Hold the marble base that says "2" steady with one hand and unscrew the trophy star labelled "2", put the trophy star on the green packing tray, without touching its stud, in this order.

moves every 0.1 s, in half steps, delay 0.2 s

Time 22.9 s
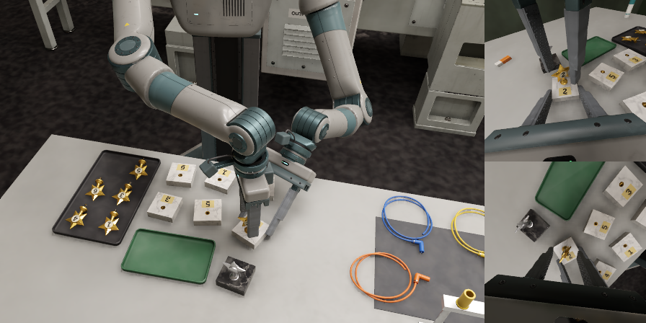C546 R504702396500600500478500598061e442636455 L507712400452562438421500561065e582709505

R497496503500404500460
R497496503500366500460
R499496502500354500500
R499496502498350501500
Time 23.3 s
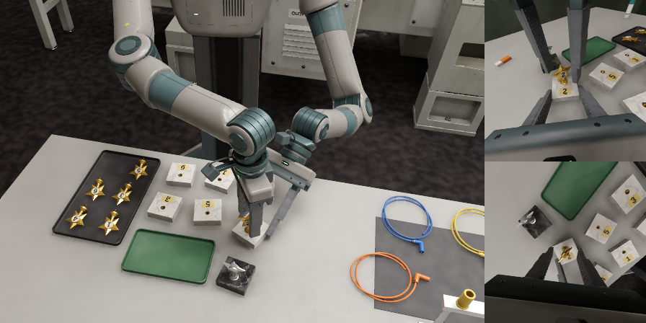C546 R504702396500600500451500587061e442635455 L507712400452562438421500561065e582709505

R499496502498348501468
R497496503500346500500
R497498503500346500500
R499498502499346498500
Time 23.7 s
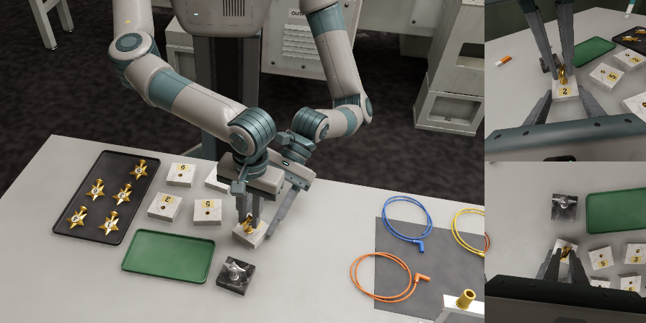C546 R504701396500600500402500522010e442633455 L507712400452562437420500561065e582709505

R499498502499346498500
R499498502500346500500
R499498502500346500500
R499498502498346501500
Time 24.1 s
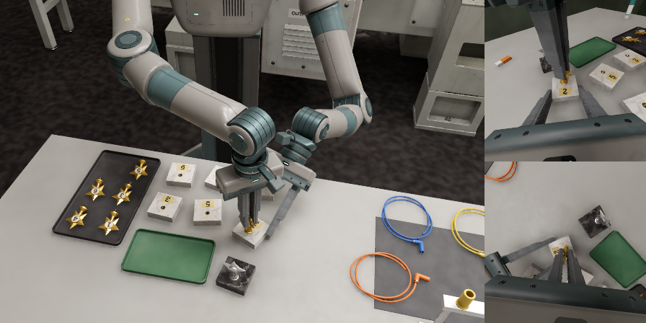C546 R504701396500600500419500441010e442632455 L507712400452562437420500560065e582709505

R499498504498346501500
R499498504500382500540
R499498504500468500540e511510503
R499498502500558500540
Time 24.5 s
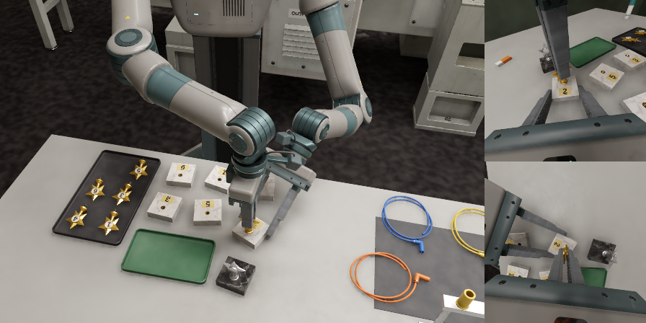C546 R504701395500600500491500400010e442631455 L508712400452561437420500561065e582709505

R497498503500618500511
R497496503500644500500
R497498503500650500500
R497498503500652500500
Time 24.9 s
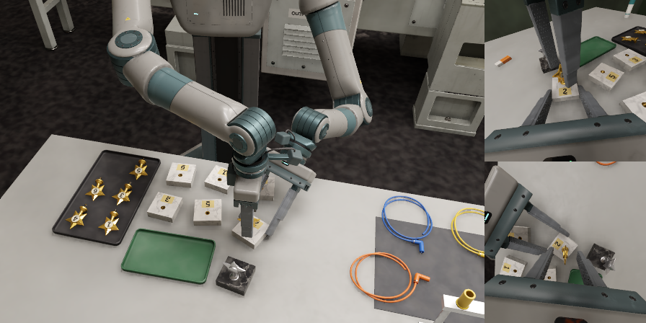C546 R504701396500600500467500406060e442632455 L507712400452562438421500561065e582709505

R497498503500654500500
R499498502500654500500
R499498502500654500500
R499498502500654500500
